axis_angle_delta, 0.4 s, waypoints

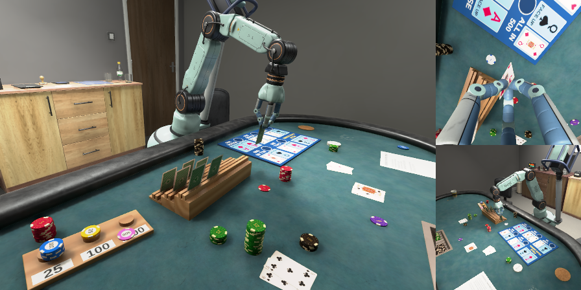R 431 -89 930, -12 1 -99, 99 -2 -12, 0, tips 0 -9 146, 6 4 147, -7 4 147. Base. Camera 774 -858 1148, -55 76 -35, 80 60 5

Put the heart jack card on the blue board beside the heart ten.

position: 0.7 16.3 -2.4; rotation: 0.09 0.96 -0.28 5.4; gripper: 0.0; thumb: 0.0 0.3 -0.1; index: -0.5 -0.2 -0.2; middle: 0.3 -0.2 -0.2
base: 0.0 0.0 0.0
